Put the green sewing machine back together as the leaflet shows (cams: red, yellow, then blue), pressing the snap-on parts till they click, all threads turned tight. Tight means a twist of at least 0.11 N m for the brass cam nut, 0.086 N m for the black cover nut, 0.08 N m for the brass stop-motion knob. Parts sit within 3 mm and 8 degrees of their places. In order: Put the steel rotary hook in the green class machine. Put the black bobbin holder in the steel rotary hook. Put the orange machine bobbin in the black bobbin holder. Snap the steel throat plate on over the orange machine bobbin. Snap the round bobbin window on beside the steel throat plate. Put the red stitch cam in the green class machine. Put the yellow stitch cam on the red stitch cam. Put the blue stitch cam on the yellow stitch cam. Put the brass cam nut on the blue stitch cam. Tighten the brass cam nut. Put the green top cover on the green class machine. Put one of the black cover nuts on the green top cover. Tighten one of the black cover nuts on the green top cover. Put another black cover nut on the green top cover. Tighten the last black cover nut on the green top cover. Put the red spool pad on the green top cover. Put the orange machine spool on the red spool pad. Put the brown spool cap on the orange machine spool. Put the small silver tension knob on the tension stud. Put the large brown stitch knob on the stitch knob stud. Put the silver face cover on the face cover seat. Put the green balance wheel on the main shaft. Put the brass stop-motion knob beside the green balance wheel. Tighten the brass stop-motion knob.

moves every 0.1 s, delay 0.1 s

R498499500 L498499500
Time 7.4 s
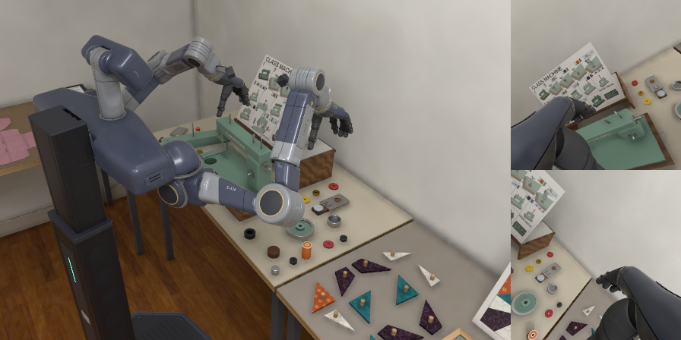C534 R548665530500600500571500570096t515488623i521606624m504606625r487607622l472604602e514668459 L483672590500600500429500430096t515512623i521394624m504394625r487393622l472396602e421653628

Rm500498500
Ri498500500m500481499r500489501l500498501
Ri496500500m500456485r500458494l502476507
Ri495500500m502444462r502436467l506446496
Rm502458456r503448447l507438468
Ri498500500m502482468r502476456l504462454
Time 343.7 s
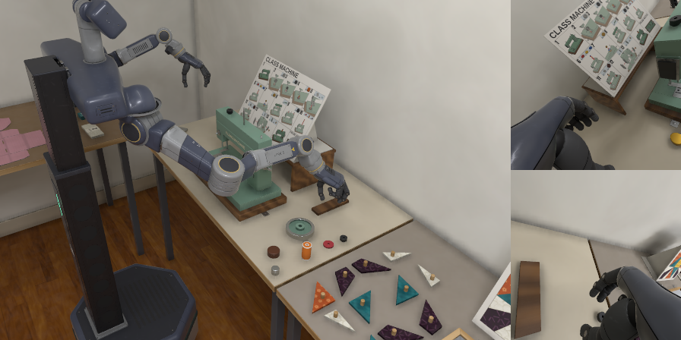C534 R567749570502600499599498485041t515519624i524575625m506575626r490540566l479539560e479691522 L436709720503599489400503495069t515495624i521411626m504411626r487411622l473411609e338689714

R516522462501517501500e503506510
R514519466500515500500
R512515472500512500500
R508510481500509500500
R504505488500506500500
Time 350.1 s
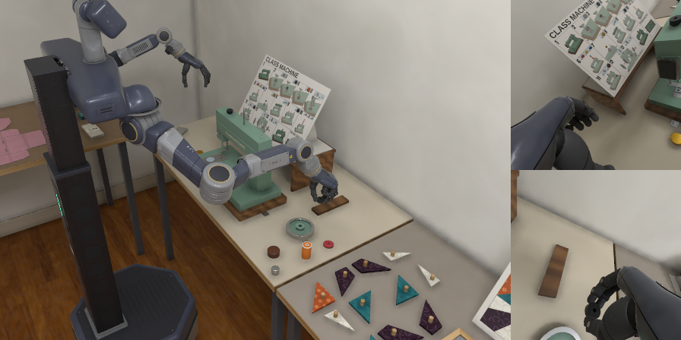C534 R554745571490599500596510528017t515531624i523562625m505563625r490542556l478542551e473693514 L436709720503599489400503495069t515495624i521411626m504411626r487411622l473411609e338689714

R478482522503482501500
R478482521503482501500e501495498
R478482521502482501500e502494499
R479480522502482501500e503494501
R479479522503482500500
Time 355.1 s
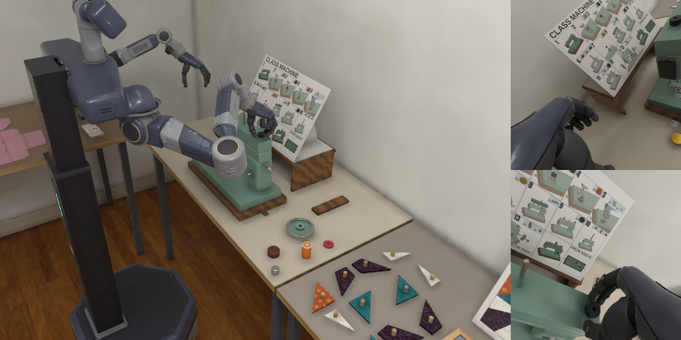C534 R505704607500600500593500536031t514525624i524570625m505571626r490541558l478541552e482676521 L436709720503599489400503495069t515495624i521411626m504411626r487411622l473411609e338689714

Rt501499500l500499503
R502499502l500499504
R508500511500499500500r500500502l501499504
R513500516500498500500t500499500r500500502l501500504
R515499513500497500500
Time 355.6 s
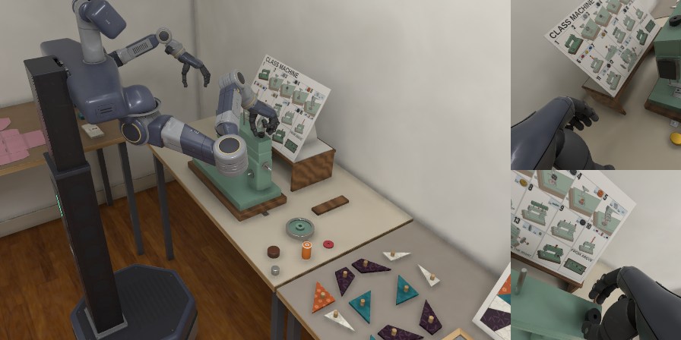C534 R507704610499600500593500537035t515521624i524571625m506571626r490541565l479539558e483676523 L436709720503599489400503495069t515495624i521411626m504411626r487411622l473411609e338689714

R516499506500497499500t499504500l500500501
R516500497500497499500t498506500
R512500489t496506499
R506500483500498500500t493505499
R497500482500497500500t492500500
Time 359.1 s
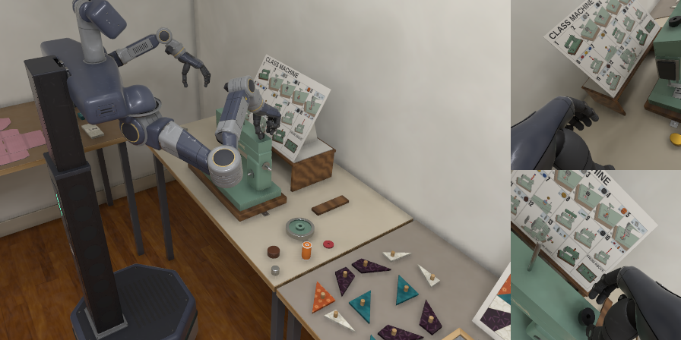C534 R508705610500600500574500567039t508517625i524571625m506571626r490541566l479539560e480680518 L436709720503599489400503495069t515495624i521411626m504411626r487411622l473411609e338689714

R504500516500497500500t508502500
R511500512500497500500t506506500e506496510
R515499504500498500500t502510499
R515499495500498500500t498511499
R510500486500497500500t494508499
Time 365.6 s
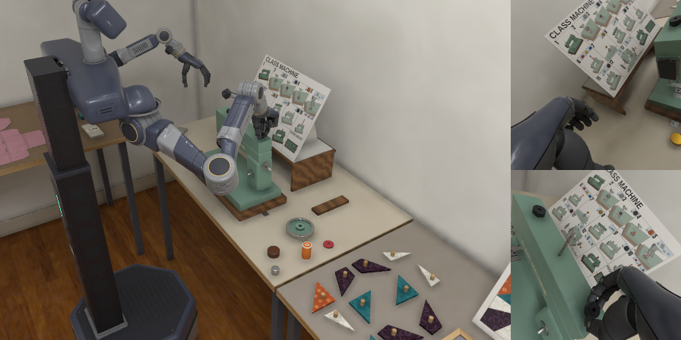C534 R506706607500600499552501586016t514531624i524562625m506562624r490541562l479539556e477685515 L436709720503599489400503495069t515495624i521411626m504411626r487411622l473411609e338689714

R500499501500551499500r500500497l500500498
R500498500500541499500
R501498500501520499500t509529488r500501497l500501498
hold
Rt513529488i498491496l500501498
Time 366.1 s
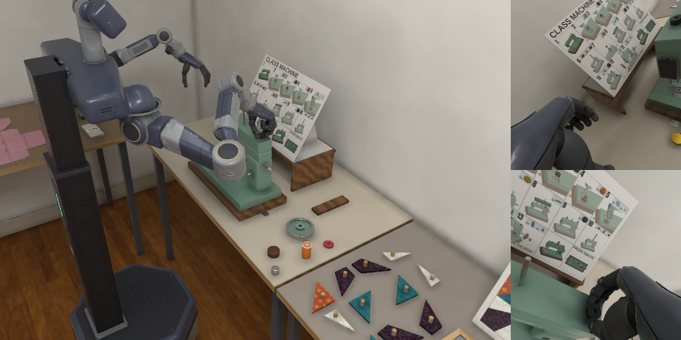C534 R506706607500600500592500538015t508531623i524560624m507563624r491541558l479540553e482679522 L436709721503599489400503495069t515495624i521411626m504411626r487411622l473411609e338689714

Rm499486494r499501498
Rt507515495i498495498m499493497r500500499
Rt499500500i500499500m500500501r500500501l500500501
Rt499499500i500501500m500502500
Rt499498500i500503500m500503500
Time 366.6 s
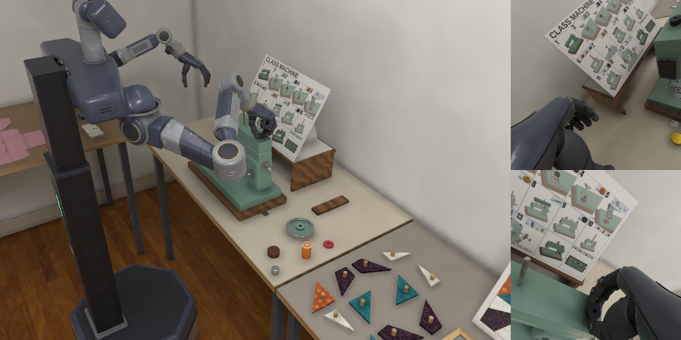C534 R506706607500600500592500538019t508528624i525561624m507564625r490541558l478541552e482679522 L436709721503599489400503495069t515495624i521411626m504411626r487411622l473411609e338689714

Rt500498499i500504500m500504499
Rt502493500i500508501m500508500r500499502l500500501
Rt505493500i500508501m500505500r500498503l500500502
Rt506495501m500504501r500498503l501497503
Rt504499501r500498503l501498503
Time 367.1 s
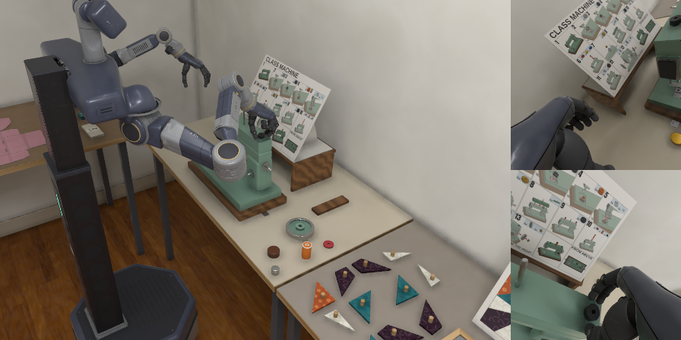C534 R506705607500600500593500538035t512521624i524570625m507571625r491540561l478540555e482679522 L436709720503599489400503495069t515495624i521411626m504411626r487411622l473411609e338689714

Ri499502500r500500502l501499503
Rt501501500r500500502l500500502
Rr500500502l500500502
Rl500500502
Rt501500500r500500502
Rr500501501
Rl500500501
Rr499501501
R498500498
hold
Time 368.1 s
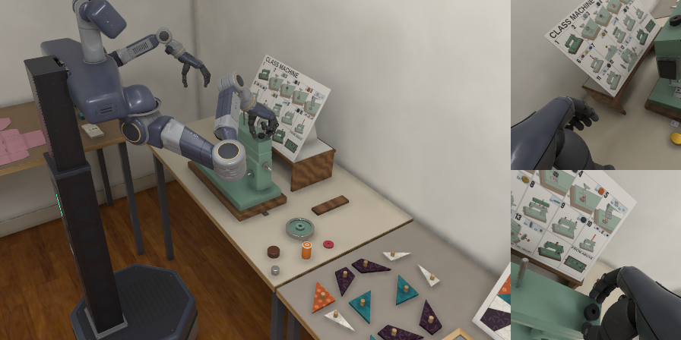C534 R506705607500600500593500538035t515522624i523572625m507572625r490540565l479539560e482679522 L436709720503599489400503495069t515495624i521411626m504411626r487411622l473411609e338689714

R499500499
hold
hold
R499496499
R500492498500501500500
R503489495500503500500
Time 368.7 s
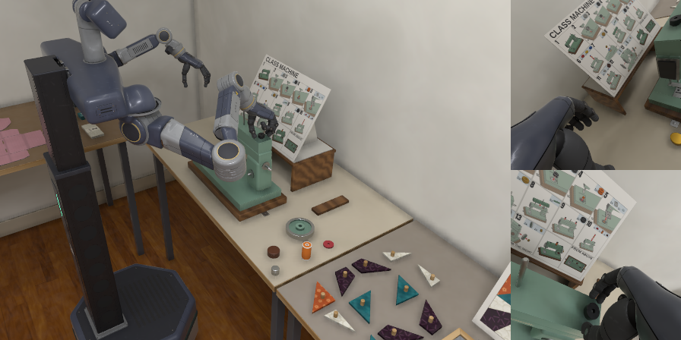C534 R506704607500600500593500537035t515522624i523572625m507572625r490540566l479539560e482678522 L436709720503599489400503495069t515495624i521411626m504411626r487411622l473411609e338689714

R507490491501505500500
R513497483502508499500
R519507477503512499500e491506486
R523518472503515499500e488512483
R525527470503517499500e486519484
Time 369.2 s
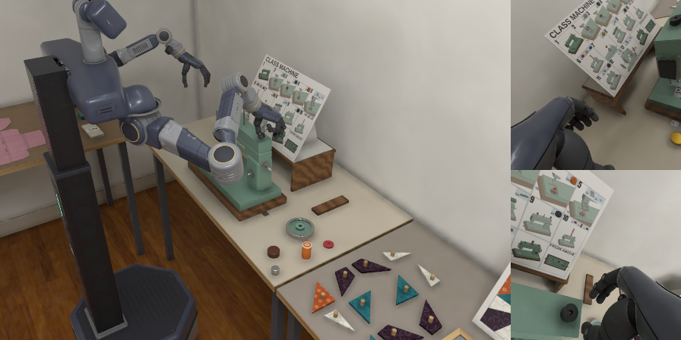C534 R513704599501600503597498522035t515522624i523572625m507572625r490540566l479539560e480679518 L436709720503599489400503495069t515495624i521411626m504411626r487411622l473411609e338689714

R525531470504517498500e484521485
R525533470504517498500e484522487
R525533471504517498500e485522490
R524533472503517499500e487521494
R524533472503517499500e488520496
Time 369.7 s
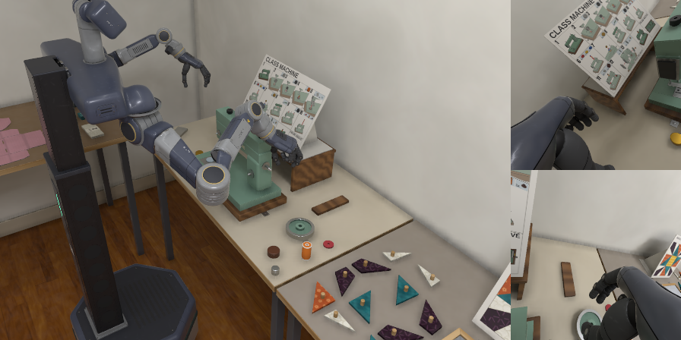C534 R528722583506599509599495490035t515522624i523572625m507572625r490540566l479539560e471690510 L436709720503599489400503495069t515495624i521411626m504411626r487411622l473411609e338689714

R524533472504517498500e490519500
R522530475503516498500e492516500
R518525479502513499500
R513517485502509499500
R508510491501506499500
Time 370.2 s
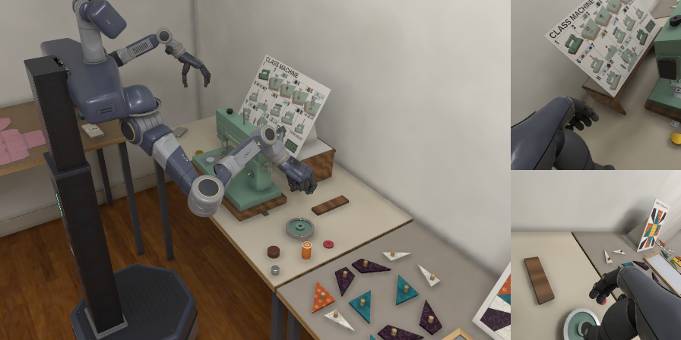C534 R540739570510599513592495462035t515522624i523572625m507572625r490540566l479539560e466700509 L436709720503599489400503495069t515495624i521411626m504411626r487411622l473411609e338689714

R503504495500503500500
R500501499500501500500
R499499499
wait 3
R499499500
R500499501
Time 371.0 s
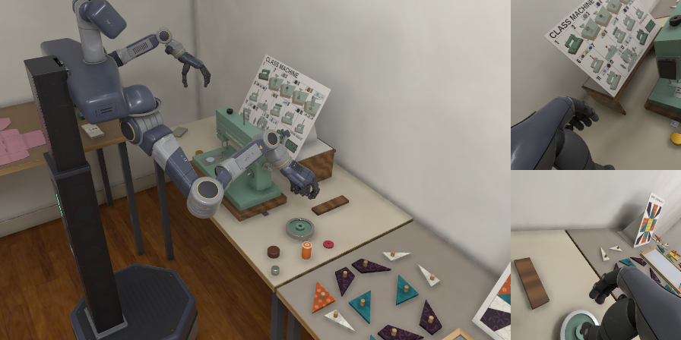C534 R542740568511599513591495458035t515522624i523572625m507572625r490540566l479539560e465702509 L436709720503599489400503495069t515495624i521411626m504411626r487411622l473411609e338689714

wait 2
R499499499
hold
Rt500499501i500502501m499499500
Rt500492501i499510502m499490494
Rt500480502i496522502m498476477
Rt500472499i495527499m499475462
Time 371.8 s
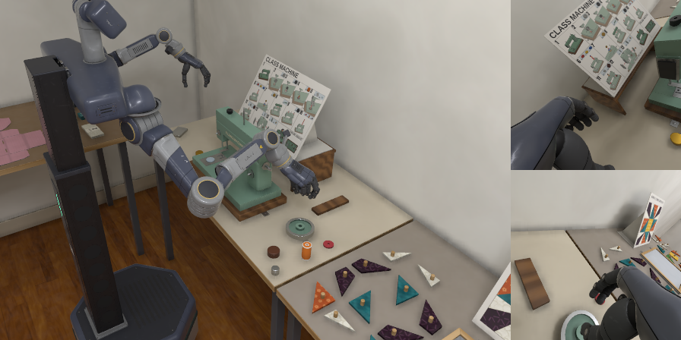C534 R542740569511599513591495458040t515517625i523578627m506566622r490540566l479539560e466701510 L436709720503599489400503495069t515495624i521411626m504411626r487411622l473411609e338689714

Rt500474497i494523496m502484462
Ri495512496m502494476
Rm500498490
Rm500499494
Rm500500495
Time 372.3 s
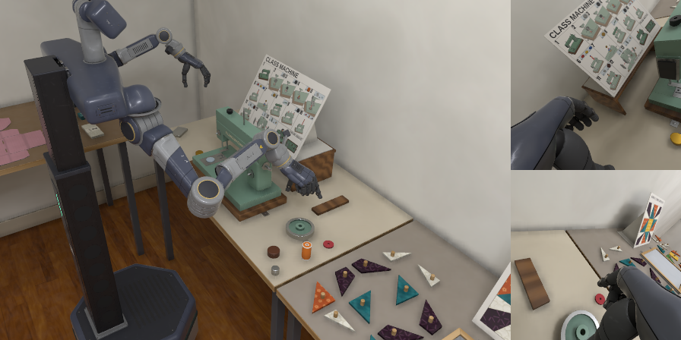C534 R542740569511599513591495458069t515488623i515602625m506543579r490540566l479539560e466701510 L436709720503599489400503495069t515495624i521411626m504411626r487411622l473411609e338689714

hold
hold
hold
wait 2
R502503497501502500500t500507501i500498500
R505507493501505500500t500515501i500490500
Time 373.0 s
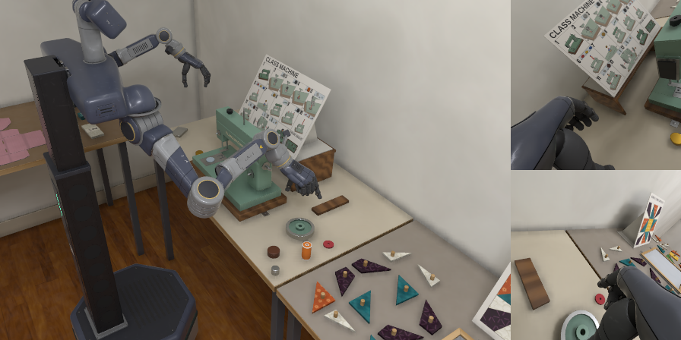C534 R542740569511599513591495458069t515488623i515601625m506543574r490540566l479539560e466701510 L436709720503599489400503495069t515495624i521411626m504411626r487411622l473411609e338689714

R510514488502508499500t500515500i500490500
R515520483503512499500t500512495e499507504
R519524478503515499500t500511488i500491488
R521528475503517499500t501511484i500489483
R523529473504518498500t500505491i501490484
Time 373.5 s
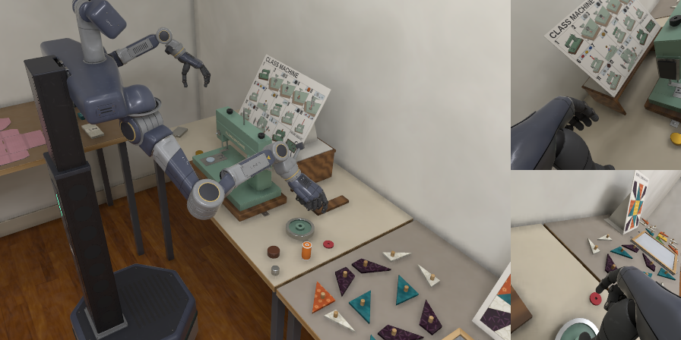C534 R550751560515598515579497439039t515510617i515584620m506543574r490540566l479539560e465705512 L436709720503599489400503495069t515495624i521411626m504411626r487411622l473411609e338689714

R523529472504518498500t500505493i500498492e505507513
R520526474503516498500t500502499i500500501e507504512
R516522477502514498500t500509497i500494500m500500498r500500498l500501498e507503512
R511515483502510499500t500501500i500497499m500500499r501500500l501500500
R507509490501506499500t500507499i501492496m500500498r500501498l501500498
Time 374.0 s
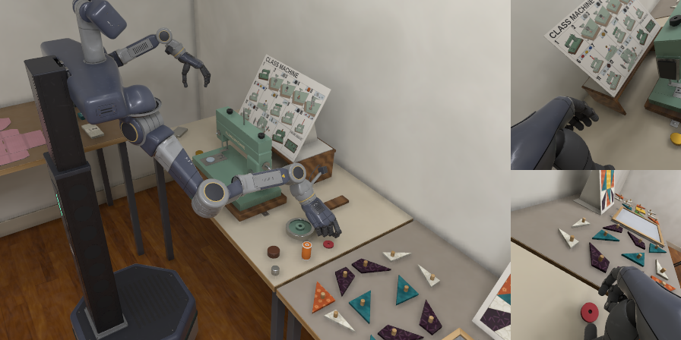C534 R563766546522596515557500418024t516520607i516575609m506543573r490540565l479539559e468709519 L436709720503599489400503495069t515495624i521411626m504411626r487411622l473411609e338689714

R502504495t500497500i500503499m500500501r500500501l500500501
Rt500497499
Rl500500501
R500499500500500500500r500500501
hold
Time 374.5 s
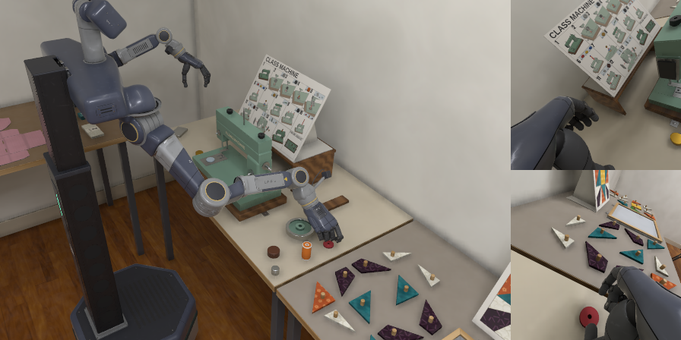C534 R563767544523596515555500416029t516517607i516577608m506543574r490540566l479539560e469709520 L436709720503599489400503495069t515495624i521411626m504411626r487411622l473411609e338689714

hold
R499503499
R499508499
R499514500
R499518499
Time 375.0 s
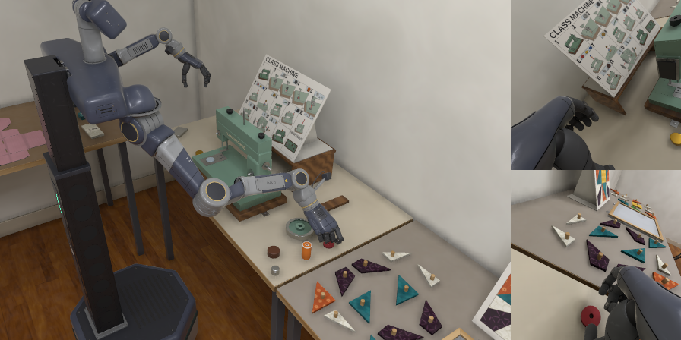C534 R564771544523596515555500416029t516516607i516577608m506543574r490540566l479539560e468711521 L436709720503599489400503495069t515495624i521411626m504411626r487411622l473411609e338689714

R499517500
R499513500
R499508499
R499505499
hold
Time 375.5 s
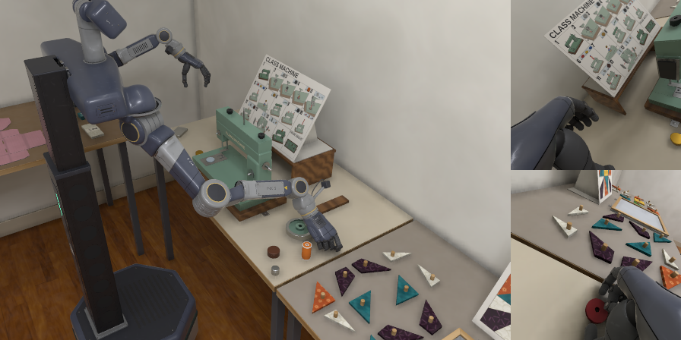C534 R564778544523596515555500416029t516516607i516577608m506543574r490540566l479539560e468713523 L436709720503599489400503495069t515495624i521411626m504411626r487411622l473411609e338689714

hold
R499500500t500504500i500496500
Rt500502500i500498500
R498500500t500504499i500496499m500500497r500500497l500500498
Rt501504499i501496499l501500497
Rm500500497r500500497
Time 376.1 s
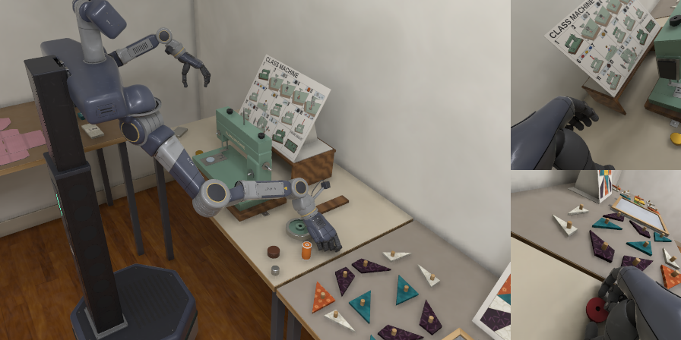C534 R563778544523596515555500416025t516519606i516575608m506543573r490540566l479539559e468713524 L436709720503599489400503495069t515495624i521411626m504411626r487411622l473411609e338689714

Rt500503500m500500497r500500497l501501497
Rt500502500i500498500m500500497r500500497
Rt500501501i500496501m500500504r500500504l500500503
hold
Ri500499500m500500504r500500504
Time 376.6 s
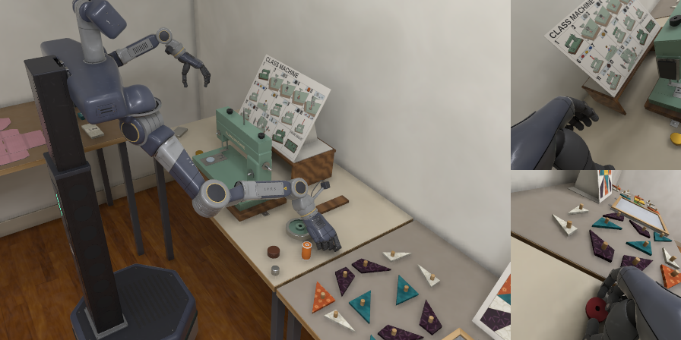C534 R563778544523596515555500416018t516523606i517570608m506543571r490540564l479540557e468713523 L436709720503599489400503495069t515495624i521411626m504411626r487411622l473411609e338689714

Rt500503499i500498499m500500498r500501498l500500499
Rr500500497l500500497
Rt501505499i501496499m500500497r500500497
Rm500500497r500500497l501500498
Rm500500497r500500497l501501498
